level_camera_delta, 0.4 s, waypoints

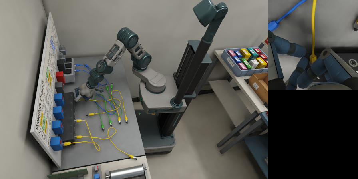R -269 1036 732, -46 88 -9, -47 -33 -82, 42, tips 0 -31 128, -24 0 98, 0 30 154, -30 0 154. Base. Camera 1916, 7 77 63, 100 -10 0

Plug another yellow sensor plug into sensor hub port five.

R502499501499501501501t500500500i500500500m500501503r500500503 B500500500
